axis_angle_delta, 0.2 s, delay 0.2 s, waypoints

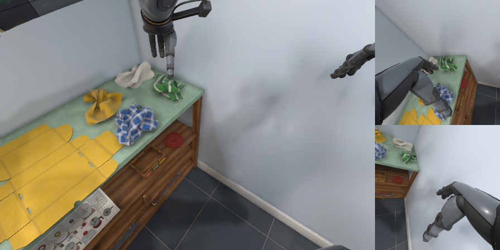R 390 -465 1158, 0 0 -100, 100 0 0, 96, tips 17 -13 122, 29 106 123, 6 107 125, -18 107 121. L 605 -48 1147, 0 0 -100, -100 0 0, 96, tips 17 13 122, 29 -106 123, 6 -107 125, -18 -107 121. Base. Camera 129 -15 1395, 67 -13 -73, -19 -98 0

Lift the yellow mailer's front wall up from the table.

right position: -0.1 -0.1 0.0; rotation: -0.41 -0.90 -0.12 0.1
left position: 0.0 -0.1 0.0
base: 0.5 0.1 14.3
